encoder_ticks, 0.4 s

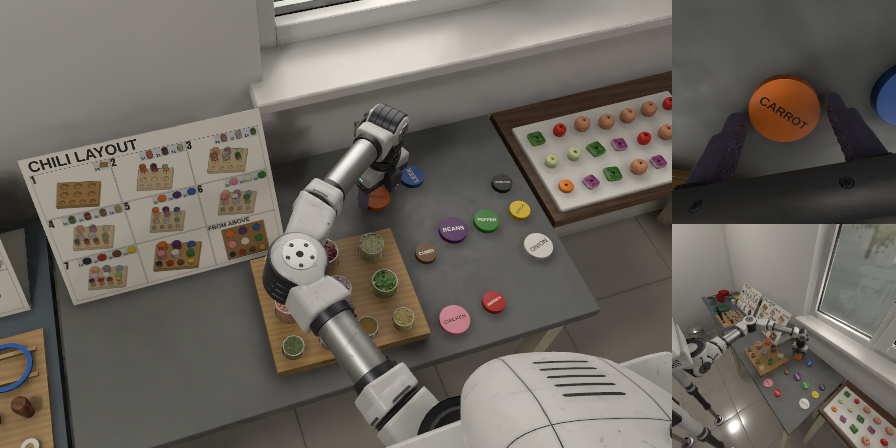R joints -24 96 98 76 82 83 107, 836 -138 20, 0 0 -100, 38 -93 0, 68. Torso joints 567. Base. Camera 109 241 1165, 50 -20 -84, -33 -94 3
1770,3142,3168,2913,2984,2997,3267,68,567,0,0,2048

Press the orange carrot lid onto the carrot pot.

1770,3137,3172,2914,2988,2991,3266,68,567,0,0,2048
